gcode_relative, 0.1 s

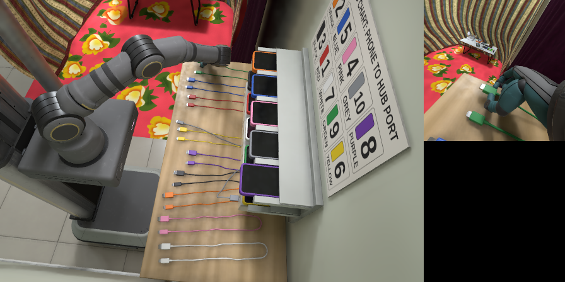R 374 464 15, -42 7 -91, 12 99 2, 6, tips 15 26 91, 15 51 92, 5 38 53. Base. Camera 459 -325 832, -1 46 -89, 99 10 4

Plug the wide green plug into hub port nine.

G91 G1 X-0.1 Y0.0 Z0.5 A0.0 B0.0 C0.0 S0.0
